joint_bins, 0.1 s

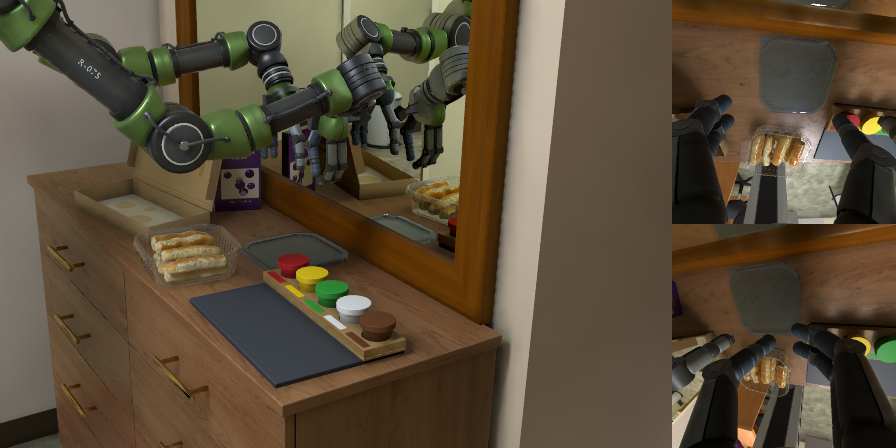R joints 13 39 69 56 -107 101, 682 -239 1101, 2 23 -97, -10 -97 -23, 17, tips 0 -18 146, 12 16 147, -12 17 146. L joints -21 52 49 41 -87 108, 695 -98 1101, 0 -5 -100, -10 -99 5, 111, tips 0 64 146, 12 -64 147, -12 -64 147. Torso joints 759. Base. Camera -336 -1530 1588, 60 73 -34, 78 -63 2

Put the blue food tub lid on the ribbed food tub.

128 128 128 128 128 128 36 128 128 128 128 128 128 128 128 128 128 128 128 128 128 128 226 128 128 128 128 128 128 128 128 128 121 128 128 128
